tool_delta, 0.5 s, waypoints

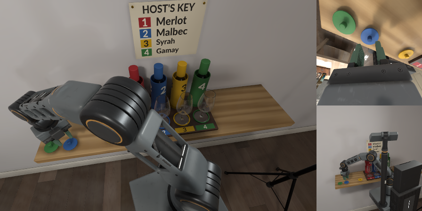R -369 521 269, 0 100 0, 66 0 76, 32. Base. Camera 592, 0 77 64, 100 0 0

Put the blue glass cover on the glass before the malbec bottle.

R502503544500500500500 B500500500
